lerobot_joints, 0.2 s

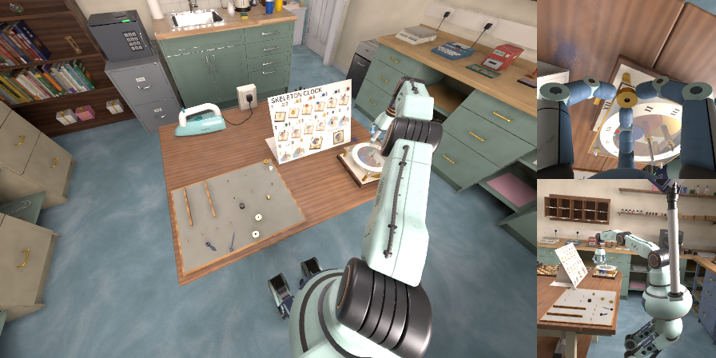R joints 51 65 30 7 78 139, 419 -550 82, -1 -1 -100, -98 19 1, 27, tips 0 -22 133, 19 10 133, -18 10 132. Torso joints 222. Base. Head -24 55. Camera 41 181 679, 52 -23 -82, -41 -91 0
{"j1.pos": 51.1, "j2.pos": 65.3, "j3.pos": 30.4, "j4.pos": 7.1, "j5.pos": 78.0, "j6.pos": 139.0, "grip.pos": 19, "thumb_x.pos": 0.0, "thumb_y.pos": -22.1, "thumb_z.pos": 132.5, "index_x.pos": 18.9, "index_y.pos": 9.7, "index_z.pos": 132.7, "middle_x.pos": -18.1, "middle_y.pos": 9.8, "middle_z.pos": 132.4, "t1.pos": 222.5, "forward.pos": 0.0, "left.pos": 0.0, "turn_left.pos": 0.0, "pan.pos": -24.1, "tilt.pos": 55.0}

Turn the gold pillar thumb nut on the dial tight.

{"j1.pos": 51.0, "j2.pos": 65.4, "j3.pos": 30.3, "j4.pos": 6.9, "j5.pos": 78.0, "j6.pos": 111.7, "grip.pos": 20, "thumb_x.pos": 0.0, "thumb_y.pos": -22.7, "thumb_z.pos": 132.5, "index_x.pos": 19.9, "index_y.pos": 10.7, "index_z.pos": 132.7, "middle_x.pos": -18.9, "middle_y.pos": 10.1, "middle_z.pos": 132.4, "t1.pos": 222.4, "forward.pos": 0.0, "left.pos": 0.1, "turn_left.pos": 0.0, "pan.pos": -23.9, "tilt.pos": 54.9}
